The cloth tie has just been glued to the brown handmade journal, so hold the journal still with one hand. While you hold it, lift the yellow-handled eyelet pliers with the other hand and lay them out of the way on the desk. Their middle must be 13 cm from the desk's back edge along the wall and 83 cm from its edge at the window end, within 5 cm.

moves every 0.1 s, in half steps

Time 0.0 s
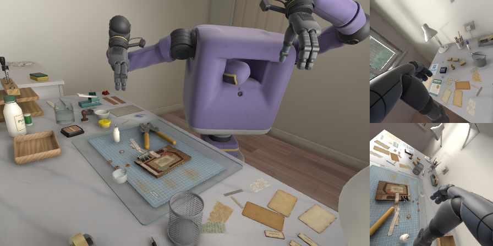C523 R450546439500600500512500401082t517489604i526592607m507592607e428545520 L568513394500600500489500599083t517511604i526408607m507408607e635489443

R501496502 L503498503
Lt509494502i500497499m500497499
R503496503 Lt536472499i500489497m500489497
Lt550446486i500473488m500473488
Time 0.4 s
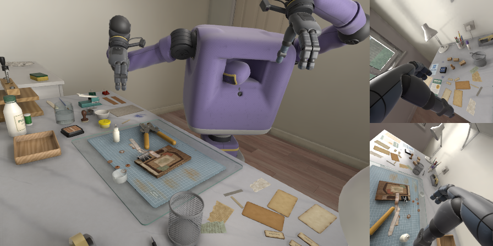C523 R450546439500600500512500401082t517489604i526592607m507592607e428545520 L568513394500600500489500599080t539497606i526401605m507401605e635489443

Lt539427469i500473486m500473486
Lt503425459i500478486m500478486
Lt484448470i500489491m500489491
Li500493493m500493493
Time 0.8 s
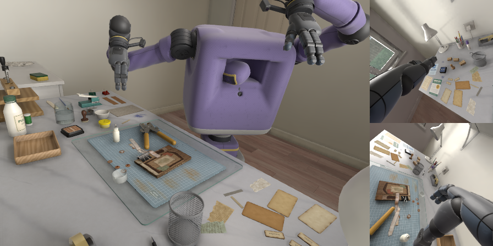C523 R450546439500600500512500401082t517489604i526592607m507592607e428545520 L568513394500600500489500599026t559417565i526375590m507375590e635489443

Lt490493497i500495494m500495494
Lt494497499i500496496m500496496
R505504505500496500500 L495504505
R512516511500490500500 L488514508500502500500
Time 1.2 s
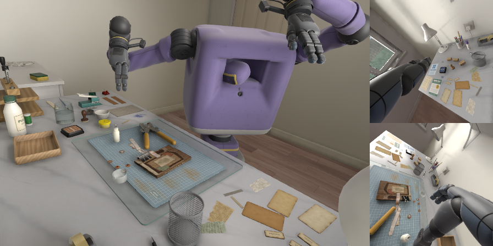C523 R451547440500600500515500401082t517489604i526592607m507592607e428545521 L567514394500600500489500599026t551412563i526370585m507370585e635490443

R516522518500480500500 L479528512500506500500
R516522520500470500500 L471540516498512501500
R518520518500464500500 L468546518498518501500
R518520518500464500500 L464550519500522500500
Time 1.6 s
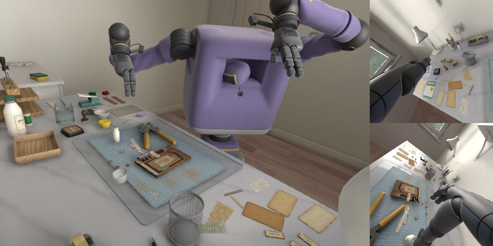C523 R454552443500600500537500407082t517489604i526592607m507592607e431549524 L560523397500600500500500600026t551412563i526370585m507370585e634494441

R518520518500464500500 L464550521500524500500
R516518518500464500500 L464548521500524500500
R516518518500462500500 L464548519500524500500
R518520518500462500500 L464550519500526500500e490526495
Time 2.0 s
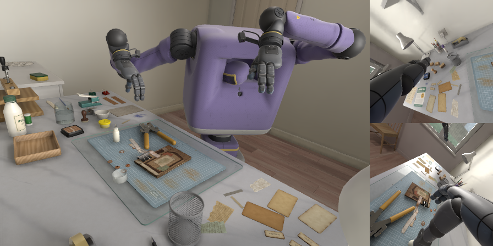C523 R458557447500600500562500421082t517489604i526592607m507592607e432551526 L552535401500600500519500598026t551412563i526370585m507370585e631501439

R518520518500464500500 L464550521501526502500
R516520518500464500500 L464548521501524502500
R516520518500464500500 L464550519500524500500
R515520516500464500500 L466548518500524500500
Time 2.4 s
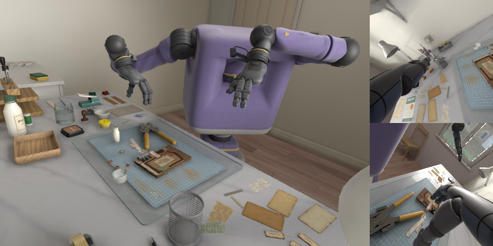C523 R461563450500600500581500442082t517489604i526592607m507592607e433552526 L543546405500600500537500593026t551412563i526370585m507370585e629508438

R515522516500464500500 L466548520500524500500
R515522516500462500500 L464548519498524501500
R515520516500462500500 L464550519500524500500
R515520515500464500500 L464550519500526500500e479526500
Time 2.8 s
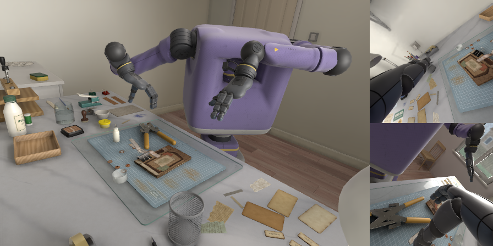C523 R464568453500600500594500467082t517489604i526592607m507592607e433552525 L535558409500600500554500584026t551412563i526370585m507370585e624515438

R515522515500464500500 L466548518500524500500
R513522515500464500500 L466548520501524502500
R513522515500464500500e488488489 L466550518501524502500
R515522515500464500500 L466550518500524500500
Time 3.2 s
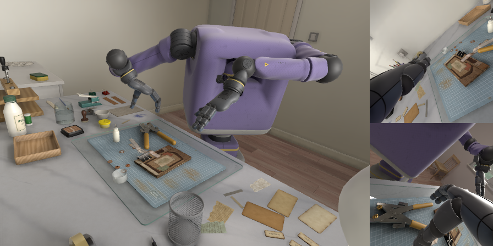C523 R467574456500600500600500495082t517489604i526592607m507592607e431550523 L527570412500600500569500572026t551412563i526370585m507370585e620521438

R513524515500464500500 L468552518498524501500
R512524513498464501500 L470552517498526501500e476554511
R512524513500464500500 L471554516500526500500
R512524513500462500500 L471554516500524500500
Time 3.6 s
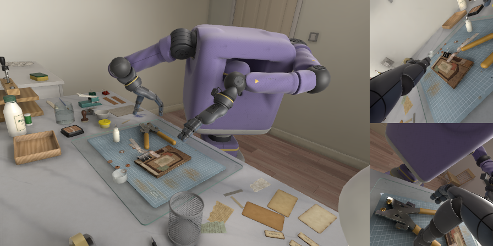C523 R469580459500600500597500523082t517489604i526592607m507592607e429548520 L520582415500600500582500558026t551412563i526370585m507370585e614531440

R510524512500462500500 L471556516500520500500e472554518
R510524512500464500500 L473562516500516500500
R512528513500466500500 L477558513501510502500
R513536515498470501500 L480548512e475546522
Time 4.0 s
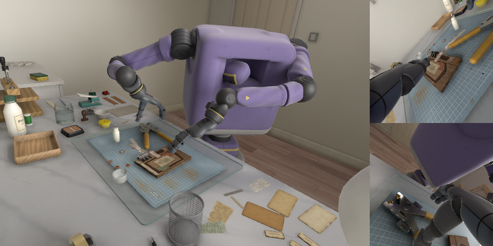C523 R471587461500600500587500548082t517489604i526592607m507592607e427546515 L514595418500600500587500549026t551412563i526370585m507370585e608541444

R512538513498480501500 L486538510e479542523
R512534511500492500500 L493526506e485524515
R507522509 L497510503
hold
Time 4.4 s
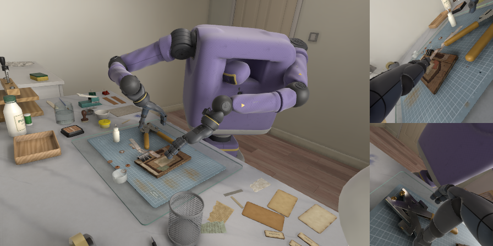C523 R473593463500600500584500554082t517489604i526592607m507592607e427546514 L512601419500600500587500549026t551412563i526370585m507370585e605548447

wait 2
L502498501
hold
R503494503 L503496503
hold
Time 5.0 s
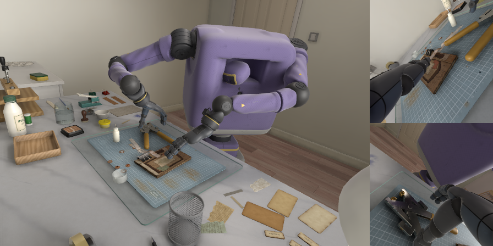C523 R473593463500600500584500554082t517489604i526592607m507592607e427546514 L512601419499600500587500549026t551412563i526370585m507370585e605548447

L503496503
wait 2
R502500501
R502510499 L503504503
R502522499 L503510503
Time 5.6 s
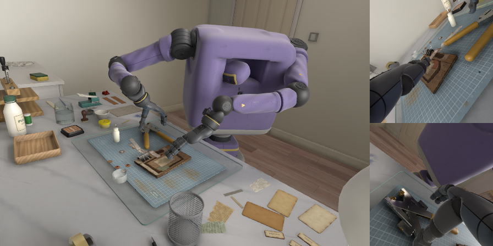C523 R473594463500600500584500554082t517489604i526592607m507592607e427546514 L512601419499600500587500549026t551412563i526370585m507370585e606548447

R501530498 L505514503498500499500
R503534497501498502500 L503514503
R504530499 L503512503
R502522501 L503510503
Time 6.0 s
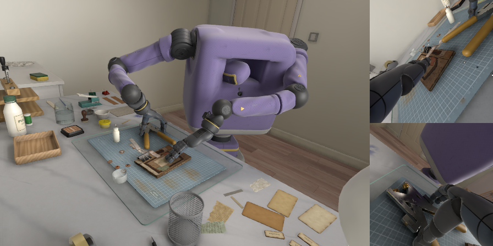C523 R473602462499600501584500554082t517489604i526592607m507592607e427547511 L513605419500600499587500549026t551412563i526370585m507370585e605550448

R501510502 L503506503i500500499
L503506503i500500499m500500499
R501504504 Lm500501500
R501502504 Li500502502m500502502
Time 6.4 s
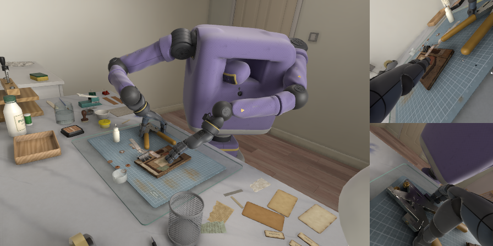C523 R473602462501600501584499554082t517489604i526592606m507592606e427547511 L513606420499600499587501549028t551412563i526369582m507369582e606551449

Li500500501m500500501
R503500503 L502502501
L501502502501500498500i500502502m500502503
Li500503503
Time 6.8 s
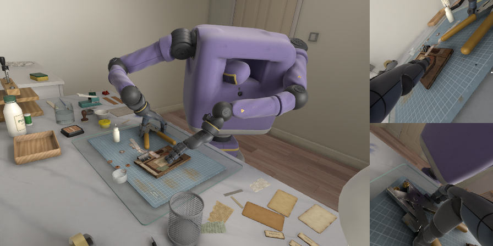C523 R473602462500600501584499554082t517489604i526592606m507592606e427547511 L513606420499600499587501549029t551412563i526368581m507368581e605551449

hold
L502502501i500504505m500504505
Lm500504505
Ri500499501m500499501 Li500504505m500504505
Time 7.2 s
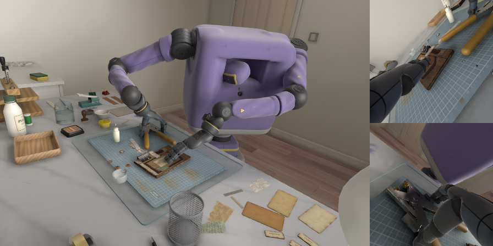C523 R473602462500600501584499554082t517489604i526592606m507592606e427547511 L512606419499600499587502549027t551412563i526369583m507369583e605551449

Li500504505m500504505
R501496502500500500500t500505501i500495500m500495500 Li500504505m500504505
R501496502498500501500 L505504503i500504505m500504505
Rt500505501 Li500505505m500505505
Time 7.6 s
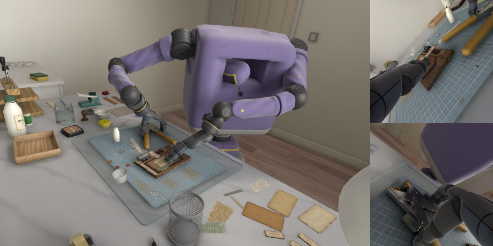C523 R473602462501600500584499554080t517492605i526588607m507588607e427547511 L512606419498600499587502549027t551412563i526370584m507370584e605551449

R501496504499500502500t500507501i500495500m500495500 Li500504505
Rt500507500i500495500m500495500 Li500504505
Ri500495500m500495500 Li500504505m500504505
Rt500499500i500495500m500495500
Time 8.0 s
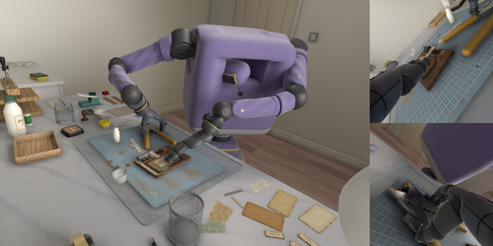C523 R473602462500600500584500554069t517499605i526584606m507584606e427547512 L512606419498600499587502549026t551412563i526370584m507370584e606551449

Rt500498500i500499500m500495500
Rm500495500
Ri500501500m500495500 Li500504504m500504504
hold
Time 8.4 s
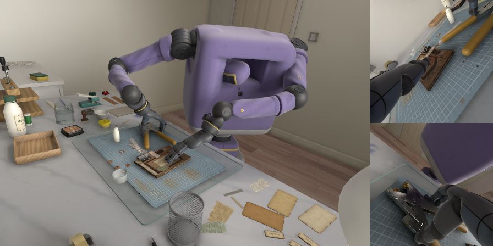C523 R473602462500600500584500554070t517497605i526582606m507582606e427547512 L512606419498600499587502549026t551412563i526370585m507370585e606551449

Rm500495500
Ri500502500
Rt500513501i500491500 Li500504505m500504505
Rt501526500i500483499m500490500
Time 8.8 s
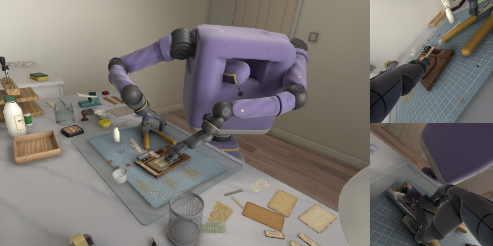C523 R473602462500600500584500554066t517499606i526581606m507581606e427547512 L512606419498600499587502549026t551412563i526370584m507370584e606551449

Rt501536498i500476497m500487500
Ri500476497m500487500
Rt503534496i500474496m500485499
hold
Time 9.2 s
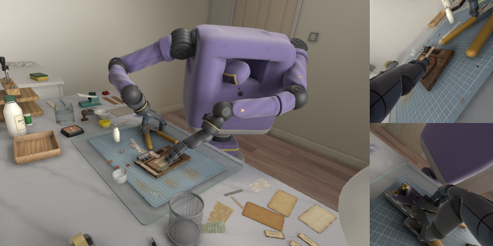C523 R473602462500600500584500554062t514502606i526580607m507579607e427547512 L512605419498600499587502549026t551412563i526370585m507370585e606551449

R502496501t506533496
R502486501
R501472502
R501460502
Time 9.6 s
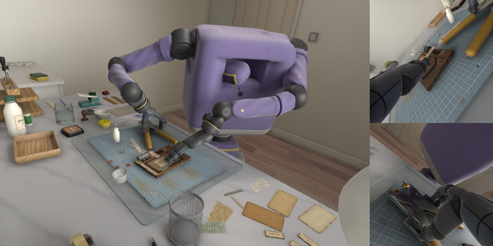C523 R473598462500600500584500554062t515501606i526579607m507579607e427547512 L512606419498600499587503549026t551412563i526370585m507370585e606551449

R502452501
R502456501 Li500504504m500504504
R501466502
R501480502
